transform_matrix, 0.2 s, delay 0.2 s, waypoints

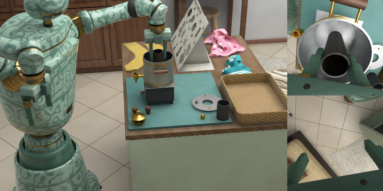R 269 -392 285, 0 0 -100, 0 100 0, 110. L 518 208 232, 0 0 -100, 94 33 0, 46. Base. Camera 935 -1415 1024, -25 82 -51, 96 27 -4
right matrix: -1.000 0.001 -0.001 0.269 0.001 1.000 0.000 -0.392 0.001 0.000 -1.000 0.285; gripper: 0.110
left matrix: -0.335 0.942 -0.003 0.518 0.942 0.335 0.005 0.208 0.006 -0.001 -1.000 0.232; gripper: 0.046
base: 0.000 0.000 0.000

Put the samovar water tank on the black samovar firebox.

right matrix: -1.000 0.001 0.000 0.268 0.001 1.000 0.000 -0.392 0.000 0.000 -1.000 0.285
left matrix: -0.323 0.946 -0.006 0.518 0.946 0.323 0.002 0.208 0.004 -0.005 -1.000 0.232; gripper: 0.058
base: 0.000 0.000 -0.001
